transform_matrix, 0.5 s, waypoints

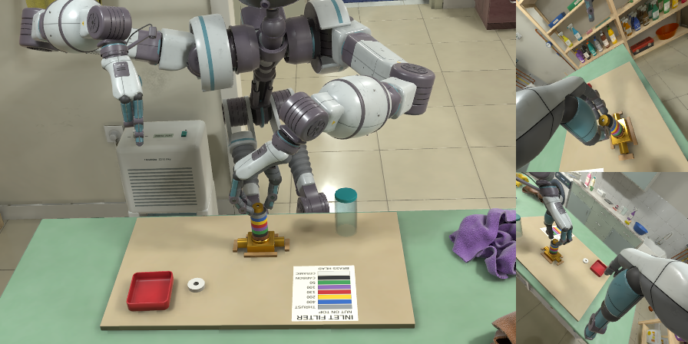R 604 -437 291, 0 0 -100, 100 0 0, 83, tips 21 -14 152, 22 126 154, 8 54 93. L 807 -192 145, 1 0 -100, 4 100 0, 26, tips 22 -33 153, 33 -80 154, 9 -80 154. Camera 2145 -396 1103, -83 13 -54, 20 98 -8
right matrix: 0.000 1.000 0.000 0.604 1.000 0.000 -0.001 -0.437 -0.001 0.000 -1.000 0.291; gripper: 0.083; thumb: 0.021 -0.014 0.152; index: 0.022 0.126 0.154; middle: 0.008 0.054 0.093
left matrix: -0.999 0.044 0.009 0.807 0.044 0.999 0.002 -0.192 -0.009 0.003 -1.000 0.145; gripper: 0.026; thumb: 0.022 -0.033 0.153; index: 0.033 -0.080 0.154; middle: 0.009 -0.080 0.154

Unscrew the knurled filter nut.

right matrix: 0.000 1.000 0.000 0.603 1.000 0.000 0.001 -0.437 0.001 0.000 -1.000 0.292; index: 0.022 0.130 0.153; middle: 0.008 0.055 0.093
left matrix: -0.936 0.351 -0.007 0.806 0.351 0.936 0.002 -0.193 0.007 0.000 -1.000 0.145; gripper: 0.019; thumb: 0.022 -0.032 0.153; index: 0.033 -0.072 0.154; middle: 0.009 -0.070 0.154
